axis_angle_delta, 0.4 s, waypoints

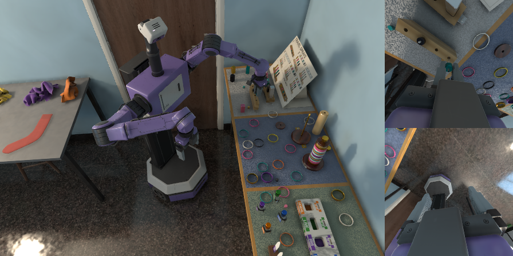R 451 -270 313, 0 0 -100, 0 -100 0, 94. L 469 402 132, 0 0 -100, 88 -47 0, 18. Base. Camera 925 -753 1263, -43 48 -77, 80 59 -9

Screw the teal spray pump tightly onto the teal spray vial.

right position: -0.1 0.0 0.0
left position: -0.5 4.7 4.8; rotation: -0.01 0.00 1.00 54.3; gripper: 0.0
base: 0.0 0.0 0.0
